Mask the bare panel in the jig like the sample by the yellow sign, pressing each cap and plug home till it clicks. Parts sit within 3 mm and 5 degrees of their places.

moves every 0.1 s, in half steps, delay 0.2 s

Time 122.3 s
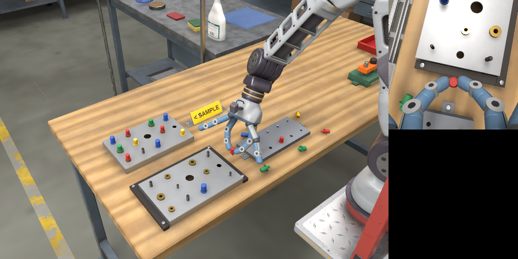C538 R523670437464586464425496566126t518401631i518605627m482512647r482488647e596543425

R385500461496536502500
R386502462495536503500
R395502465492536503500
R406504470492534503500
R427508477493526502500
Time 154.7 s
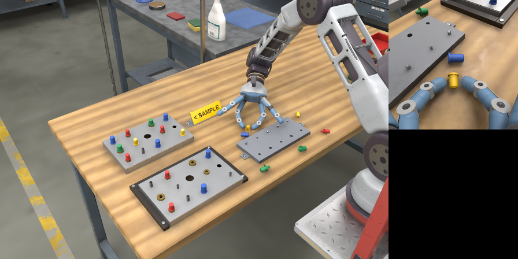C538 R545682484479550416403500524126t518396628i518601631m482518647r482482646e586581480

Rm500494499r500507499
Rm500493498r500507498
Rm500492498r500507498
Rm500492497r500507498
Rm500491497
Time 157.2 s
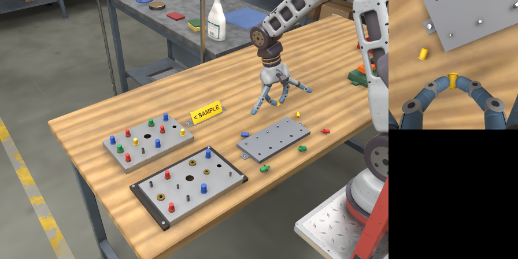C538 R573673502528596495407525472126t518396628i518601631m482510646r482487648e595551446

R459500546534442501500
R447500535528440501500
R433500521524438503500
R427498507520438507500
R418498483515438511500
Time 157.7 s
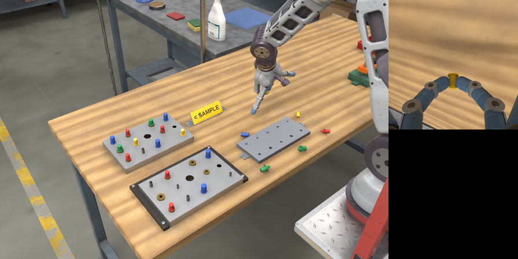C538 R565673516519591538430540440126t518396628i518601631m482510646r482487648e594549441

R413500462509440514500
R412500437503446521500
R416498417494454527500
R424500402487460529500
R431502398483464528500
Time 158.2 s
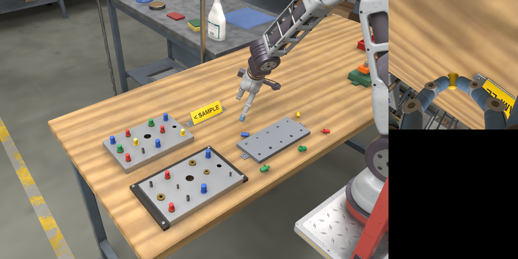C538 R542672511485585550465543417126t518396628i518601631m482510646r482487648e594547435

R440504393482464526500
R447502388481464524500
R458502385483460519500
R469504381482454514500
R485504379485450508500
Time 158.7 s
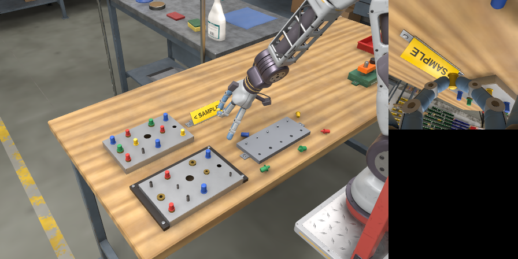C538 R524672483452583527488525404126t518396628i518601631m482510646r482487648e596544428

R498506380488448505500
R512506382486446504500
R523506384484446499500
R531506394484452497500
R535508407486458495500
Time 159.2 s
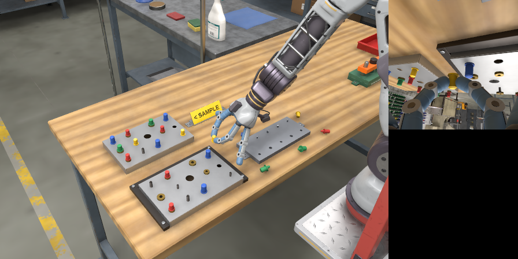C538 R521673450442581492531513406126t518396628i518601630m482510646r482487648e597543424

R532512432487468496500
R523512453490478496500
R513510477493488496500
R505504491
hold
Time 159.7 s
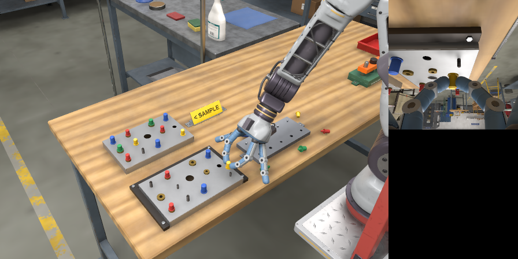C538 R529675427452580465561502421126t518396628i518601630m482510646r482487648e597543423

hold
R500502503506500503500
R502504504510500507500
R503510503509500505500
R501514501
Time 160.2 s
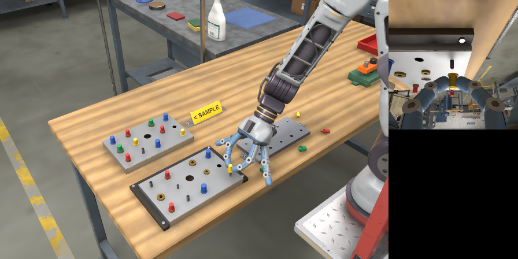C538 R529676426453580463562501422126t518396628i518601630m482510646r482487648e596543423

R500512500
R500508500
R500506500
hold
R500500500
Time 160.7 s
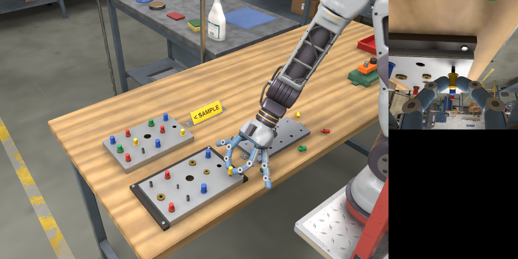C538 R530679427451580466562506422126t518396628i518601630m482510646r482487648e595544424

hold
hold
R500504500
R500508500
R500510500
R500508500
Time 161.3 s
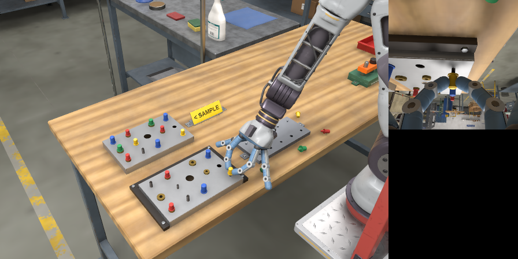C538 R530679427451580467562506422126t518396628i518602630m482510646r482487648e594544424

R500508500
R500506500
hold
hold
Ri500503497m500504499r500496500
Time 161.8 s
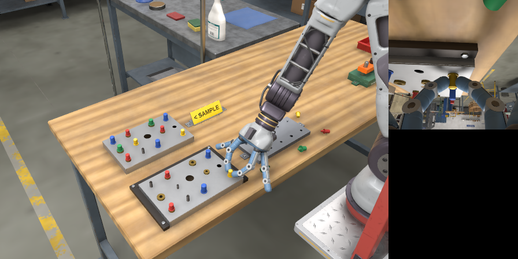C538 R530681427451580466562506422126t518396628i518602630m482510646r482487648e592545426

Rr500495500
Rm500504499r500496499
Ri500503497m500506501r500497500
Rr500499500
Rm500503501
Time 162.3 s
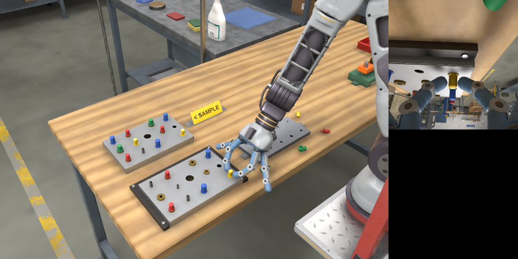C538 R530681427451580467562506422126t518396628i518602630m482514645r482483647e592545426

Ri500503497r500500499
hold
Ri500503497
Ri500503497
hold
Ri500503497
R500498500t500504502i500499500
R500486500497500497500
R497476503493500496500t500504502
R492476509488500492500t500502501i500503497
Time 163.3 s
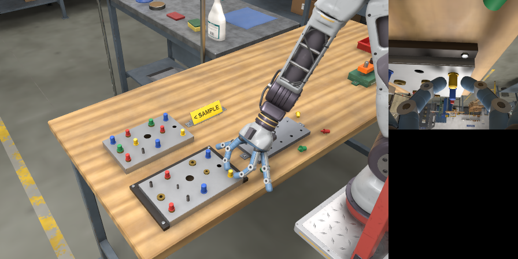C538 R530681427451580467562506422126t518397629i518604628m482518646r482483646e592545426

R487484515487500491500
R487492515490500491500
R489500515494500495500
R493506507
R497510503i500503497
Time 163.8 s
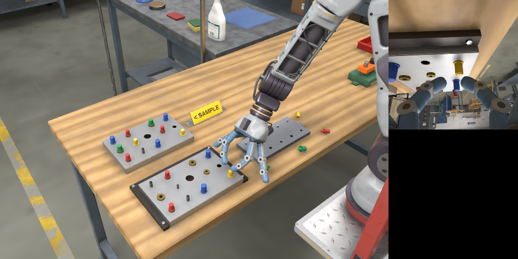C538 R528676429456580460562495422126t518401631i518600631m482518646r482483646e593545426

R500510497500500500500
R501512499
R500516500m500501501
R500518500m500503503
R499522499m500504504
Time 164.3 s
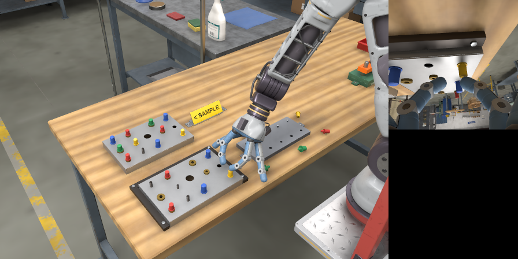C538 R527678430457580458562493422126t518401631i518600631m482517645r482483646e591546428

R500522497m500502504
R500522500m500501504
R500522500m500500504
Rm500500504
hold
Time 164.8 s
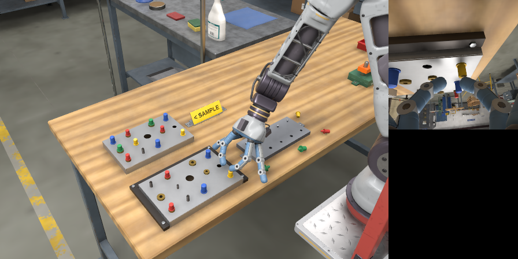C538 R527678429456579457562492422126t518401631i518600631m482516645r482483646e590546429

R499520501t500501501i500504496m500497502
R499506501504500498500m500498502
R500486503501502501500t500501501m500499502
R508460512500512503500t500501501m500501502
R520436526497524503500t500501502i500504496m500503501
R531438544490538499500t500501501m500503500
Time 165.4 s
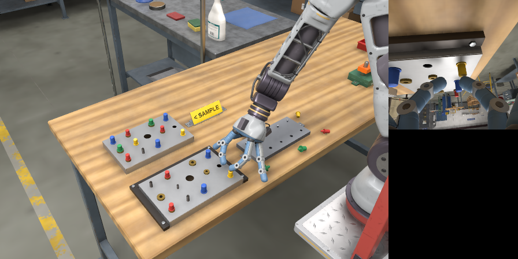C538 R527677430455578456562492422126t518402632i518601631m482515647r482483646e591546429

R541454556481548494500t500499499m500502499
R547470561474554490500t500497498i500504496
R550478558470554489500t500498499
R550486555468554488500t500499499i500504496
R552488552467552486500t500497498i500504496
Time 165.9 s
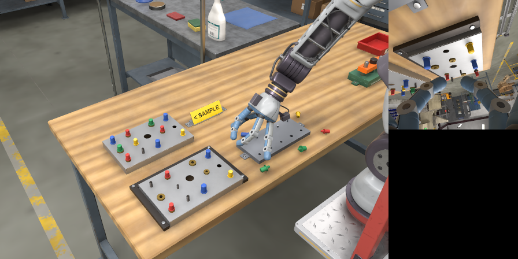C538 R535664441444575465531480407126t518402632i518601631m482518647r482483646e607540422

R554490551465552488500t500498498i500504496
R555492549464552489500t500498498i500504496
R555496544464552489500t500498498i500504496
R556498542464550489500t500499499i500504496
R557498538463550491500
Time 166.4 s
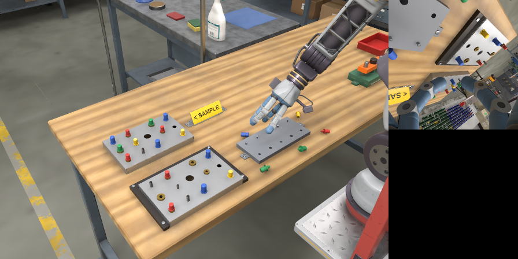C538 R549661456436571472483450415126t518399630i518602629m482518647r482483646e614540423

R559498536461550492500
R558498534461548492500
R558500534460548494500t500500501i500502498
R560502529459548495500
R560504526459548495500t500500499
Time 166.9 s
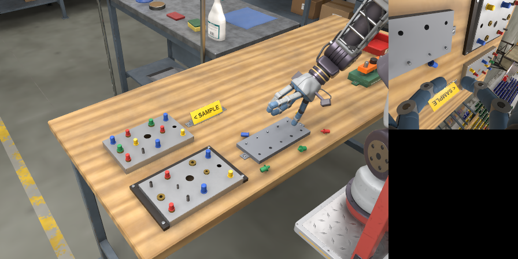C538 R564660466430568478446430453126t518398629i518604628m482518647r482482646e619540426

R559504524457546497500t500499499
R561504522457546499500t500501500i500501499
R561506519457546499500t500502501
R560508517455544500500t500501501
R559510515453542501500
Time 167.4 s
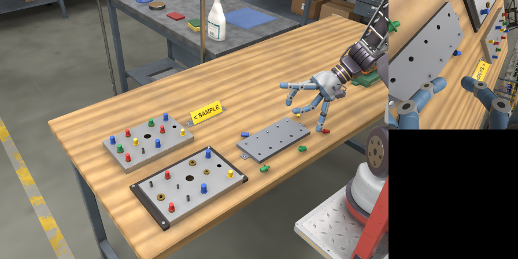C538 R580660473424563485436424509126t518397629i518605627m482518647r482482646e625541432

R557512514453542504500
R557512511453542504500t500499499
R557514508452540505500
R557516505451538507500
R555520504449538508500
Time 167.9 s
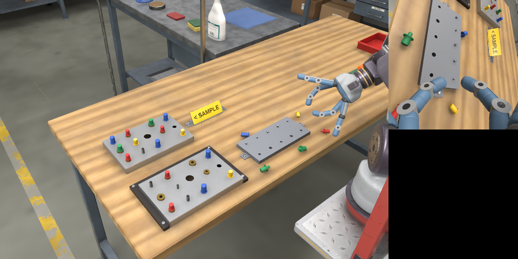C538 R595663477418556491451438562126t518398629i518605627m482518647r482482646e634544439

R553524504450536511500
R550528502448532513500
R541532499450528514500
R531536498455522514500
R516538501465512512500
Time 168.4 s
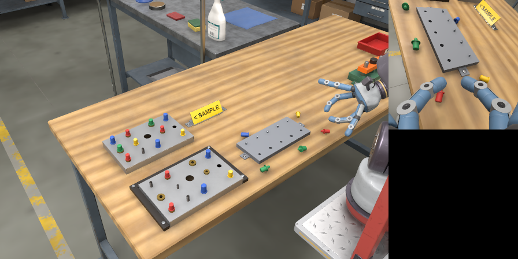C538 R610668478411546496482473595126t518397629i518605627m482518647r482482646e649552450

R503536500476504508500
R497522500488500505500
R499508499
hold
hold
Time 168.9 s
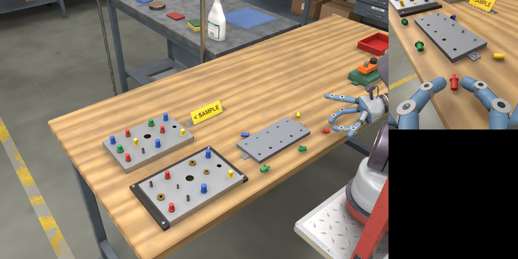C538 R613676478407536494494500600126t518397629i518605627m482518647r482482646e660562461

R493512502
R486524501
R484528499
R487522499
R492518500
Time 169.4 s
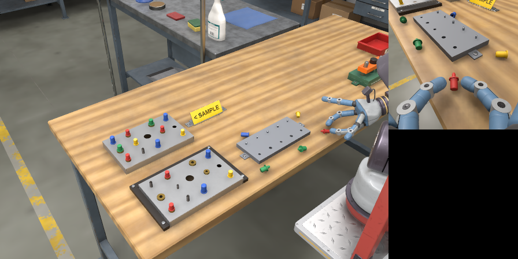C538 R611679478407536494494500600126t518397629i518605627m482518647r482482646e660564464

R494512500
hold
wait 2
Rm500493500r500507500
hold
Rm500493499r500507499
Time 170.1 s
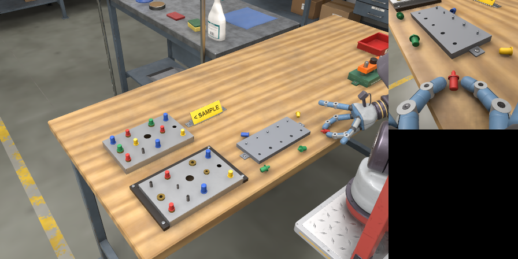C538 R610683478407536494494500600126t518397629i518605627m482518647r482482646e660567467

Rm500492498r500508498
Rm500491498r500509498
hold
Rr500509497
Rr500511496
Rr500512495
hold
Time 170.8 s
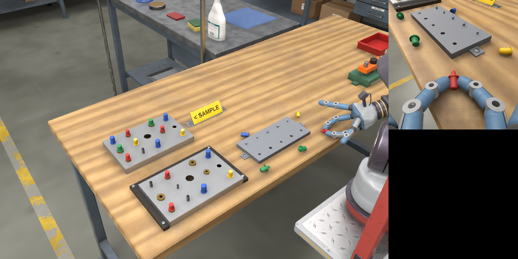C538 R610683478407536494494500600126t518397629i518605627m482512648r482488647e660567467

hold
R500492500
R497480500501498499500
R487462499515492492500
R476450500530486487500
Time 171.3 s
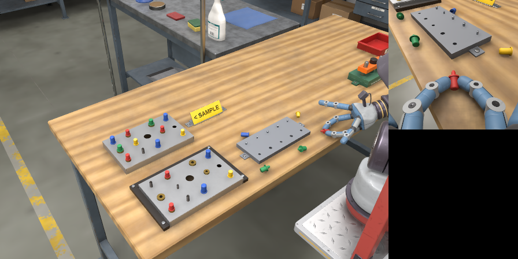C538 R610682478407536494494500600126t518397629i518605627m482513648r482489647e660567467

R463450499542476484500
R452460500546468482500
R445468499547464483500
R443474497550462486500
R442480496549460487500
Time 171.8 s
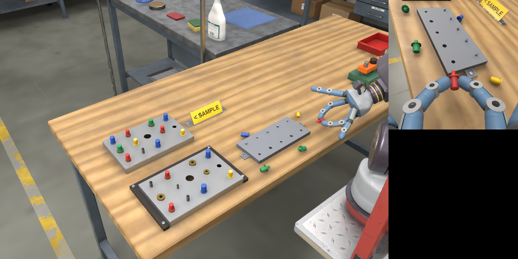C538 R603672478413548491476475594126t518397629i518605627m482513648r482489647e645553454

R442484496548458489500
R440486495548456492500
R439488493546456493500
R436490491545454495500
R437494489545454495500
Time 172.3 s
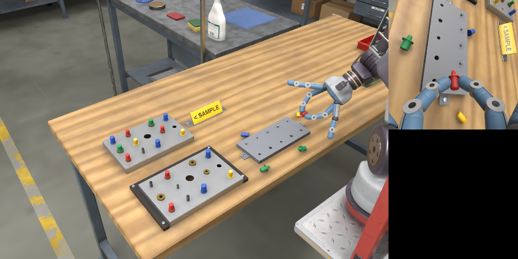C538 R587667477424563485442444559126t518397629i518605627m482513648r482489647e629545441

R437494486544452496500
R434496484544452499500
R432498482543450501500
R432498480540450501500
R432498477540448501500
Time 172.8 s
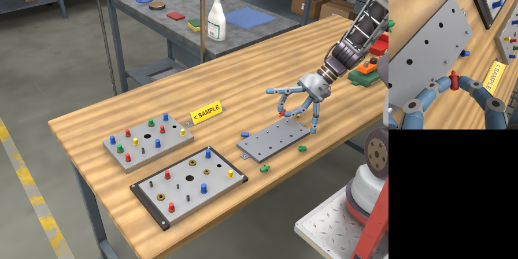C538 R571665473434573482425433504126t518397629i518605627m482513648r482489647e620542432

R432500471538448502500
R432502468537448504500
R430502467539448505500
R430502461537448506500
R431504457536446505500
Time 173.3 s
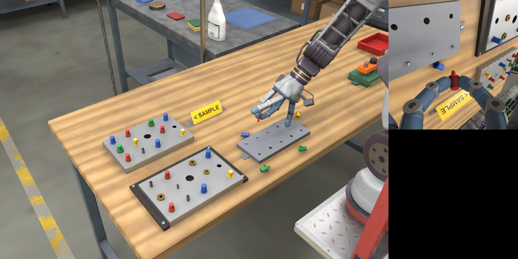C538 R553666467442579480439442447126t518397629i518605627m482513648r482489647e613541427

R432506453536446505500
R431506449534446507500
R433508443533446508500
R434510441532444507500
R437512435532444507500
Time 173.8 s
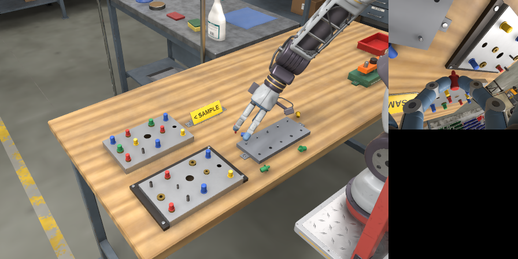C538 R535667455449583480478464409126t518397629i518605627m482513648r482489647e606541423

R438516431532444507500
R447520431527448506500
R453522436523454504500
R466528451514464502500
R478530467508476500500
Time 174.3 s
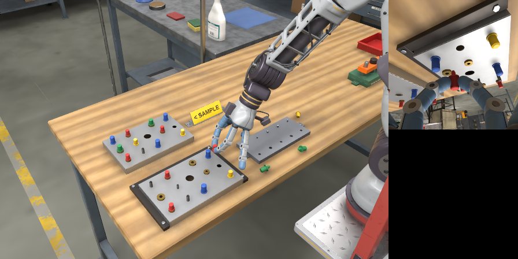C538 R519671438454587480528492404126t518397629i518605627m482513648r482489647e597542420

R489522485504488498500
hold
hold
hold
R499502501493500496500
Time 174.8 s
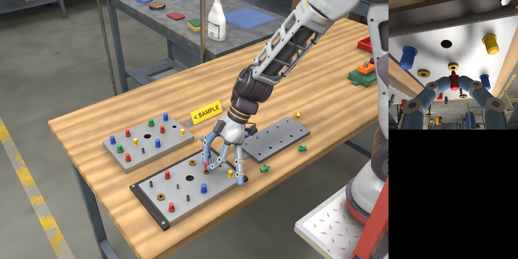C538 R513676430458588478546500411126t518397629i518605627m482513648r482489647e589545420

R499504501488500495500
R499506501491500495500
R500506500
R499508499
R500508500
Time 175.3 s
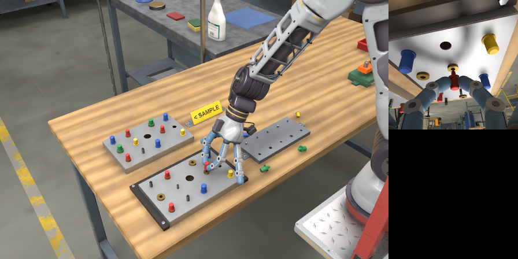C538 R513677430461588473546493411126t518397629i518605627m482513648r482489647e588546422

R500506500
hold
hold
Rt500502501i500499501r500506498
R501504499504500498500r500509497
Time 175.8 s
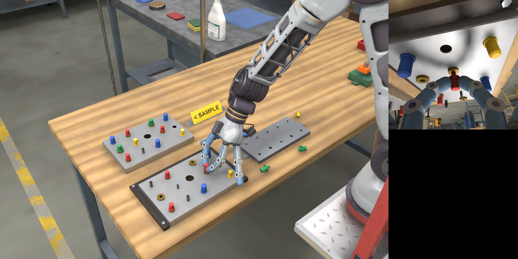C538 R513678430461588473546493411126t518397629i518605627m482513648r482490647e586546422

R501508499508500497500t500502502r500512496
R500510497511500494500t500503502r500516494
R499512499511500494500t500502501r500519492
R500512497510500495500r500520491
R501514496507500495500
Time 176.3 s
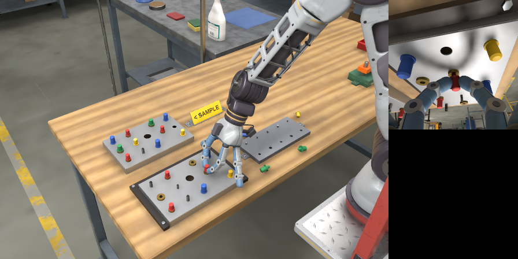C538 R513679430463590478546497411126t518401631i518604628m482514648r482492646e586546421

R501516496
R501518496r500501499
R503518494r500502499
R503516494r500503499
Rr500508498
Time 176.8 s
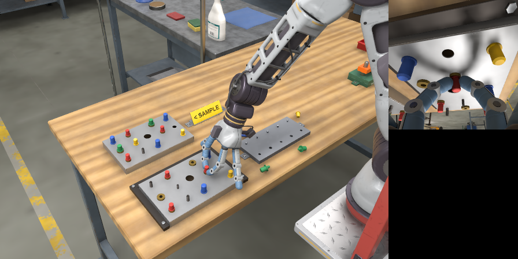C538 R513681430464592482545500411126t518401631i518604628m482514648r482491646e585546420

Rr500512498
Rr500515497
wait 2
R500510497
R501506499
R501504499
R501502499
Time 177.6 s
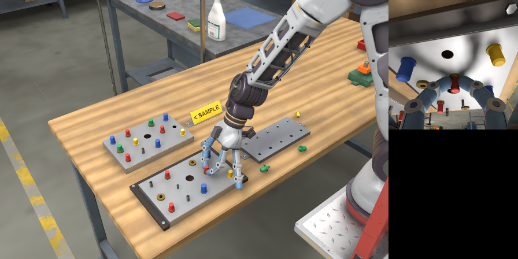C538 R513681430464592482545500411126t518401631i518604628m482514648r482491647e585546420

R500502497
hold
hold
Rm500502500r500491500
Rm500504500r500487499
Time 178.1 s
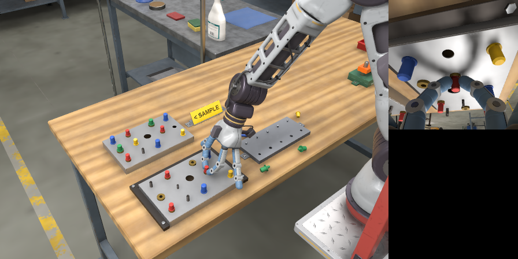C538 R513681430465592482545500411126t518401631i518604628m482514648r482492648e585546420

Rm500505500r500489498
Rm500503500r500491500
Rm500500499r500499501
Rr500502501
hold
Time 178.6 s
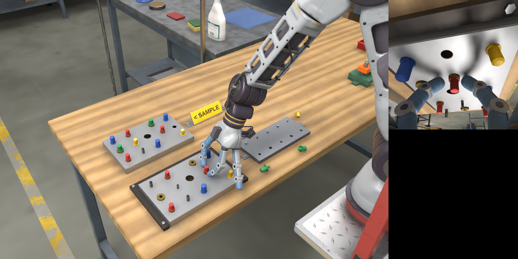C538 R513681430465592482546500411126t518401631i518604628m482518648r482479646e585546420

Rm500500499
hold
hold
R500484500t500503503i500502498
R501468501501502501500
R506448508511506512500t500502502
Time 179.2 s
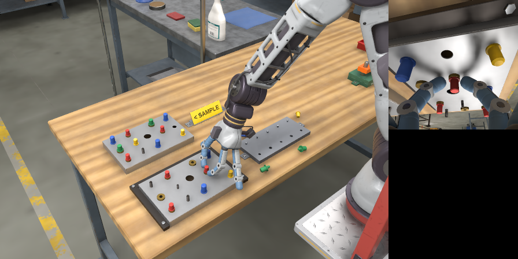C538 R513681430465592482546500411126t518401631i518604628m482517647r482482647e585546420

R511440518521510522500t500499500
R520442529538508523500
R522460538552504520500t500498498
R522474544557500514500t500496497
R522484547560500505500
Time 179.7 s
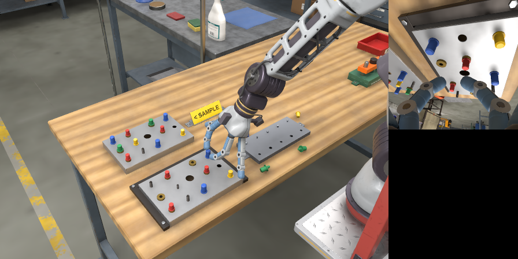C538 R516667435452588502539524411126t518402633i518605627m482517647r482482647e600541413

R524488545558506498500t500498499
R527496545556516488500t500497497
R522498544548524479500
R521500540544532469500t500498498
R519502539538538461500t500501500
